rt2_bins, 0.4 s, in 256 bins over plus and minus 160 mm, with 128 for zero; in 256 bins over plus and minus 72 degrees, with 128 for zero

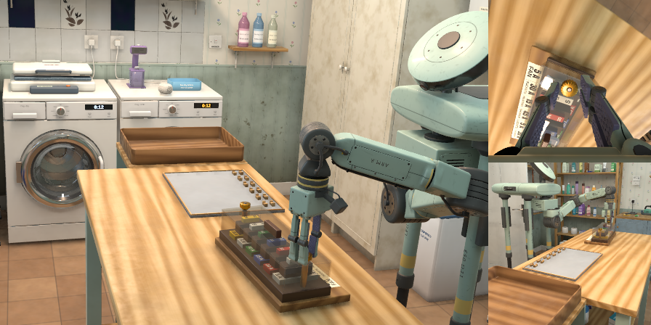R 627 260 125, 1 0 -100, 88 47 0, 35. Base. Camera 1184 1472 708, -30 -91 -28, -95 30 6

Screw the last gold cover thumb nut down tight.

0 128 128 128 128 128 72 220 128 128 128
